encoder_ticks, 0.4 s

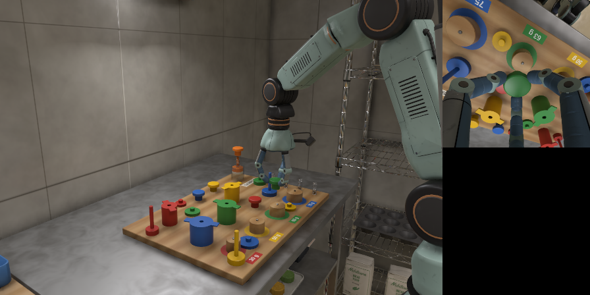R joints 15 6 109 4 54 -110, 394 -105 127, -1 0 -100, -5 100 0, 34, tips 0 -23 146, 22 13 146, -22 13 146. Torso joints 160. Base. Camera -92 721 477, 62 -74 -26, -76 -64 0
2219,2118,3293,2089,2663,797,34,0,-23,146,22,13,146,-22,13,146,160,0,0,2048

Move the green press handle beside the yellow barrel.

2242,2274,3062,2090,2738,779,19,0,-10,140,4,3,138,-3,2,137,160,0,0,2048
